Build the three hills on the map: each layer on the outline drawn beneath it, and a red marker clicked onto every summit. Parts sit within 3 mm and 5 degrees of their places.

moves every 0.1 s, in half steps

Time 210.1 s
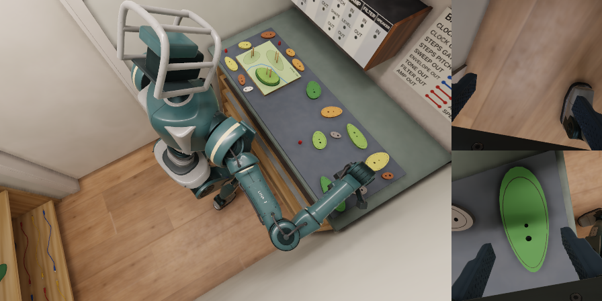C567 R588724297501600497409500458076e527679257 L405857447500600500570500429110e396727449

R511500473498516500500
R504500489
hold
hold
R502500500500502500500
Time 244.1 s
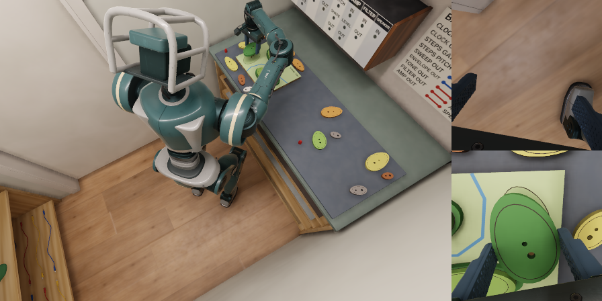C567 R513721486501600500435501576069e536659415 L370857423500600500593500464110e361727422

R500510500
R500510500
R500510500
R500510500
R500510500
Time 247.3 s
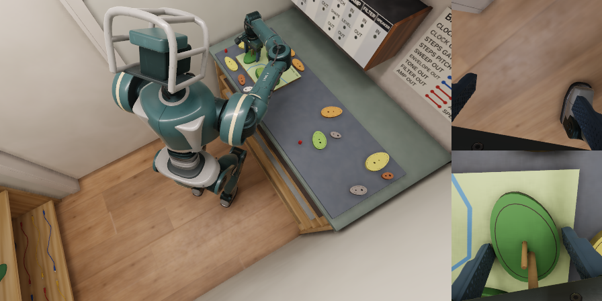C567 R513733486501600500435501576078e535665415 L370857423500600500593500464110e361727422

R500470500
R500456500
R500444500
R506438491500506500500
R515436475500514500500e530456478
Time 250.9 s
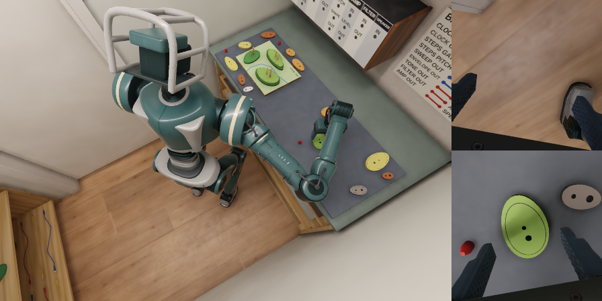C567 R585728358501600499600499498075e551678291 L370857423500600500593500464110e361727422

R500546498e496508499
R500542500e498504500
R500530500
R500516500
R500506500
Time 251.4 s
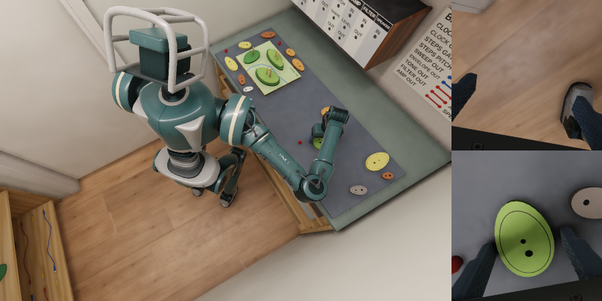C567 R585737358501600499600499498075e551679291 L370857423500600500593500464110e361727422

hold
hold
R500500500500500500473
hold
hold
hold
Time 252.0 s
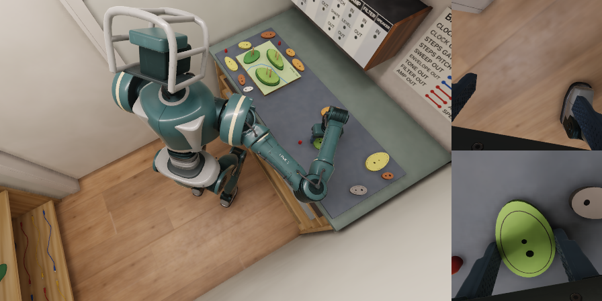C567 R585737358501600499600499498060e551679291 L370857423500600500593500464110e361727422

hold
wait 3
R498496500
R497488505500496500500
R490470520500486500500
R477452539500474500500
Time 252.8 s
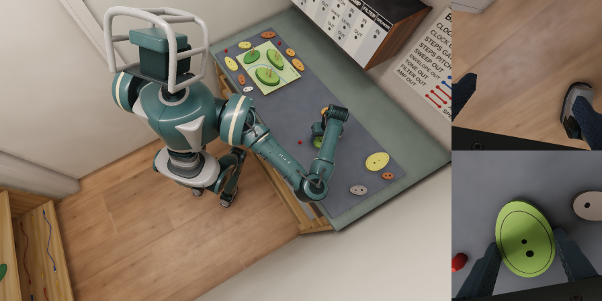C567 R584734360501600499600499503059e552678292 L370857423500600500593500464110e361727422

R461436569500456500500e540488539
R447426594498438500500e560482564
R440422608498428500500
R437426613500424502500
R435442615500422502500
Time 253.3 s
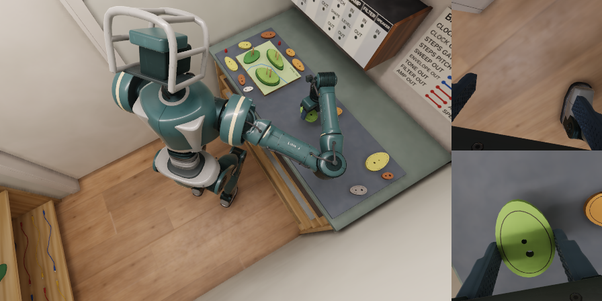C567 R570714385501600499582500557059e567670311 L370857423500600500593500464110e361727422

R436458617500422502500
R434476617500422502500
R435490615502424502500
R435498615502424500500
R436502617502422500500e494458632
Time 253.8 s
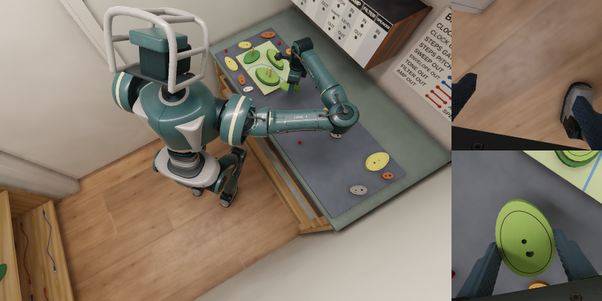C567 R552708416501600499522501598059e576656346 L370857423500600500593500464110e361727422

R436502619502422502500e481462630
R439500614502424502500
R447500600502434502500
R457502580502448500500
R474502552502466500500
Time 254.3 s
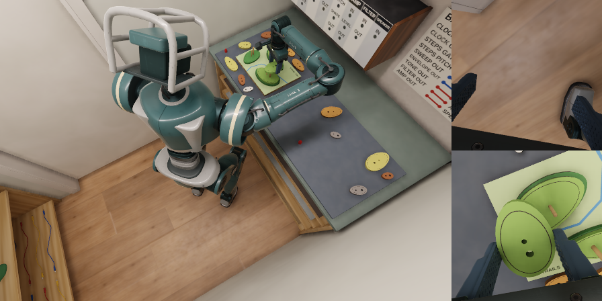C567 R536709444501600499458501591059e569650377 L370857423500600500593500464110e361727422

R487500527502482502500
hold
R500500502
hold
hold
B502499504
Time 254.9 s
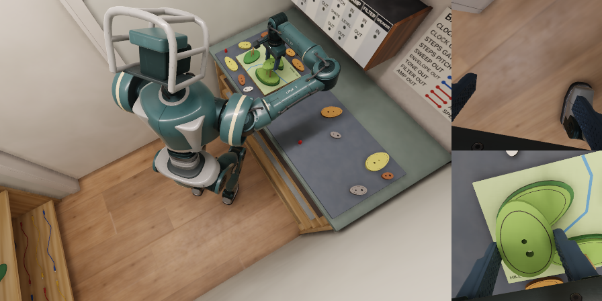C567 R534709448500600500451500587059e567650380 L370857423500600500593500464110e361727422

B508498517
B516497535
B523496551
B527495560
B527495561
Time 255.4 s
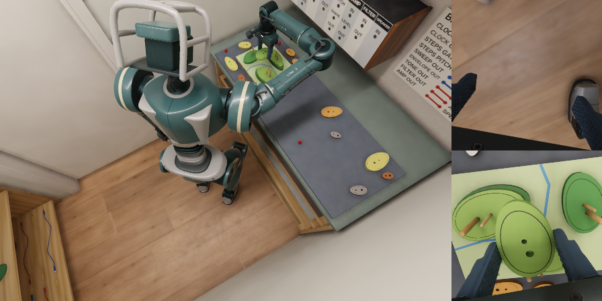C567 R525709468500600500439500579059e567650406 L366857420500600500598500478110e357727418

B525495555
B519496544
B512498527
B504499510
hold
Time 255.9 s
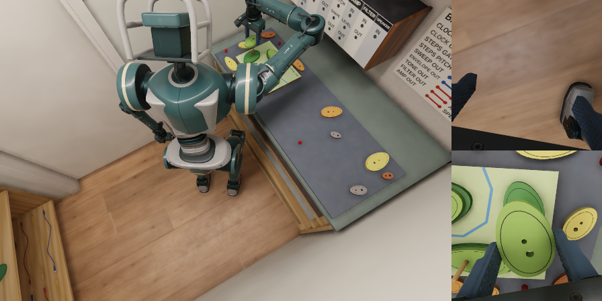C567 R513709487500600500429501570059e563650431 L362857417500600500600500492110e354727414

hold
hold
hold
R500502500
R500506500
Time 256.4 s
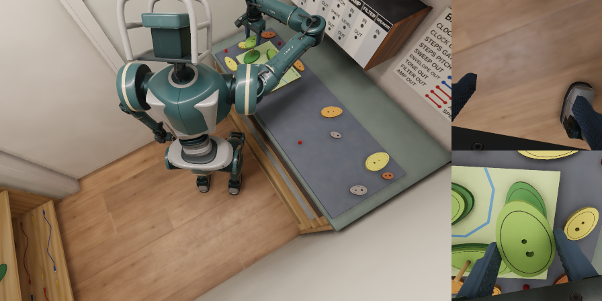C567 R513709486500600500429500570059e564650430 L362857417500600500600500491110e354727413

R500510500
R500510500
R500510500
R500510500
R500510500
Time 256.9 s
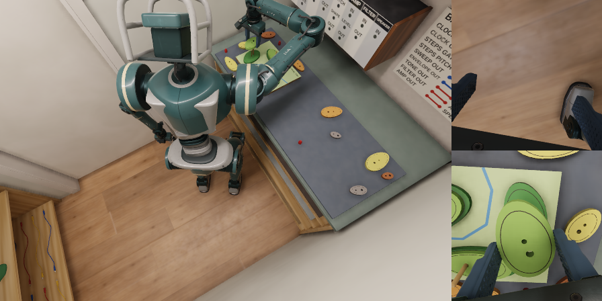C567 R513711486500600500429500570059e564651431 L362857417500600500600500491110e354727413

R500510500
R500512500
R500512500
R500510500
R500508500
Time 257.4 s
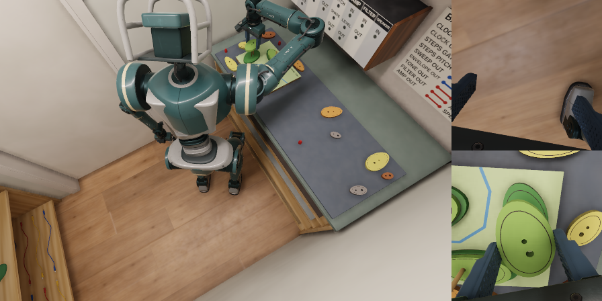C567 R513715486500600500429500570059e564652431 L362857417500600500600500491110e354727413

R500510500
R500510500
R500510500
R498512500
R498512500
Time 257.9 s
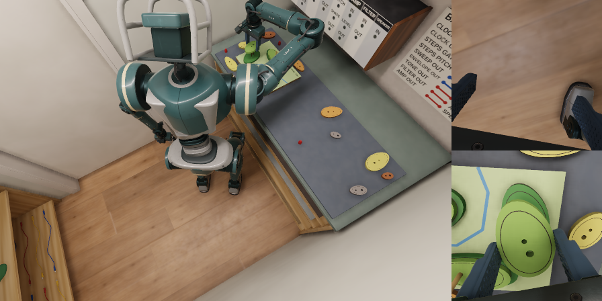C567 R513717486500600500429500570059e564654431 L362857417500600500600500491110e354727413

R500508502
R500506500
R500506500
R500506500
R500510500
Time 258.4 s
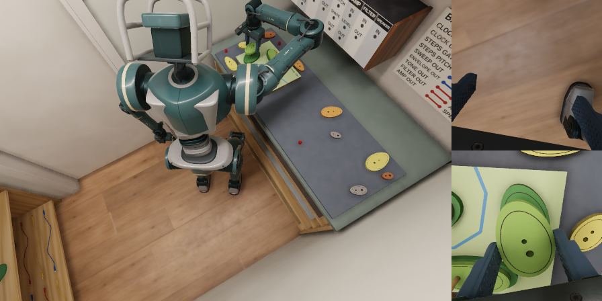C567 R513719486500600500429500570059e564654432 L362857417500600500600500491110e354727413

R500512500
R500510500
R500510500
R500510500
R500510500
